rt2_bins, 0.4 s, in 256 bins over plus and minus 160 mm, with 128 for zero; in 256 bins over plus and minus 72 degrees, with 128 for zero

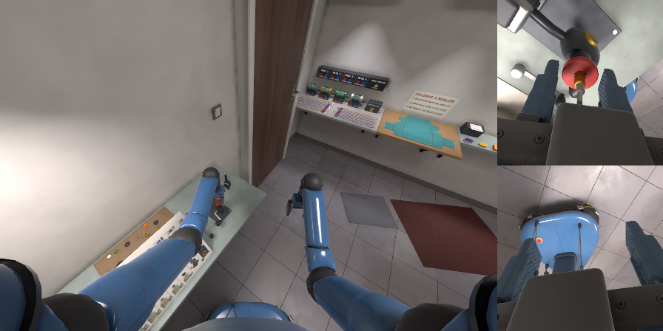R 508 -224 233, 0 0 -100, 0 -100 0, 94. L 615 185 140, 0 0 -100, -6 -100 0, 46. Base. Camera 111 2 962, 69 2 -72, 2 -100 0

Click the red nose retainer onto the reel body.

0 128 128 128 128 128 128 0 128 128 132 128 128 128 111 128 128 128
